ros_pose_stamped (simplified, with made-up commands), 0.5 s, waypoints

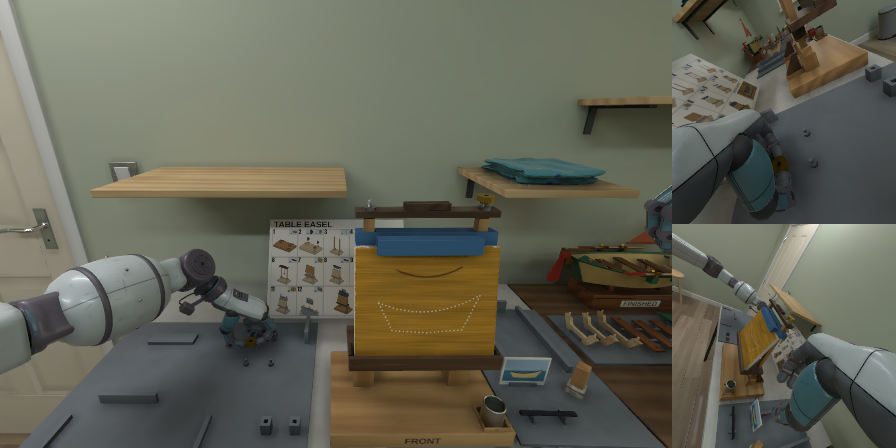R 646 -511 1206, 11 17 -98, 55 81 21, 34, tips 21 31 153, 33 85 154, 9 86 154. L 885 218 821, -1 0 -100, -27 96 0, 12, tips 24 -35 133, 26 -79 135, 9 -55 81. Base. Head 0 20. Camera 243 0 1388, 94 0 -34, 0 -100 0
right_pose: {position: {x: 0.6462, y: -0.5107, z: 1.2063}, orientation: {x: 0.293, y: 0.951, z: 0.100, w: 0.029}}
right_gripper: {position: 0.0341}
right_thumb: {thumb_x: 0.0215, thumb_y: 0.0307, thumb_z: 0.1530}
right_index: {index_x: 0.0333, index_y: 0.0847, index_z: 0.1543}
right_middle: {middle_x: 0.0094, middle_y: 0.0855, middle_z: 0.1541}
left_pose: {position: {x: 0.8847, y: 0.2179, z: 0.8211}, orientation: {x: 0.135, y: -0.991, z: 0.000, w: 0.003}}
left_gripper: {position: 0.0115}
left_thumb: {thumb_x: 0.0244, thumb_y: -0.0351, thumb_z: 0.1329}
left_index: {index_x: 0.0261, index_y: -0.0793, index_z: 0.1346}
left_middle: {middle_x: 0.0089, middle_y: -0.0548, middle_z: 0.0814}
base: {forward: 0.0000, left: 0.0000, turn_left: 0.000}
head: {pan: 0.001, tilt: 0.350}

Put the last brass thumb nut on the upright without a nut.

right_pose: {position: {x: 0.6456, y: -0.5113, z: 1.2065}, orientation: {x: 0.293, y: 0.950, z: 0.100, w: 0.030}}
right_gripper: {position: 0.0340}
right_thumb: {thumb_x: 0.0214, thumb_y: 0.0308, thumb_z: 0.1530}
right_index: {index_x: 0.0333, index_y: 0.0841, index_z: 0.1542}
left_pose: {position: {x: 0.8386, y: 0.1405, z: 0.9839}, orientation: {x: 0.153, y: -0.988, z: -0.017, w: -0.012}}
left_gripper: {position: 0.0077}
left_thumb: {thumb_x: 0.0244, thumb_y: -0.0372, thumb_z: 0.1320}
left_index: {index_x: 0.0264, index_y: -0.0763, index_z: 0.1335}
left_middle: {middle_x: 0.0089, middle_y: -0.0549, middle_z: 0.0814}
head: {pan: -0.002, tilt: 0.351}
